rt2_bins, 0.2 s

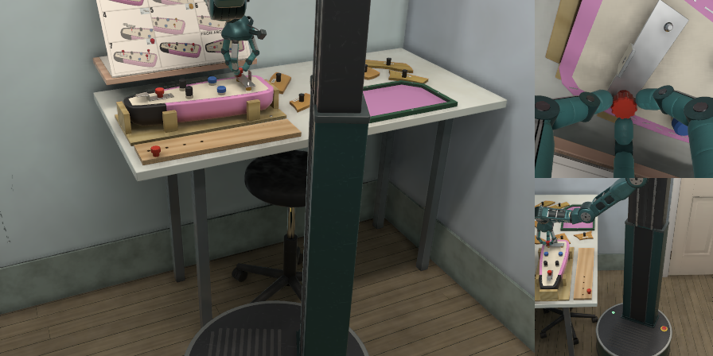R 130 -524 924, 1 1 -100, 92 38 1, 24, tips 0 -21 150, 19 11 151, -16 9 151. Base. Camera 8 1238 1549, 2 -87 -49, -100 -2 1

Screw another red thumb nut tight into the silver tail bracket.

0 128 129 128 127 129 202 213 128 128 128 128 128 128 128 128 128 128 128 128
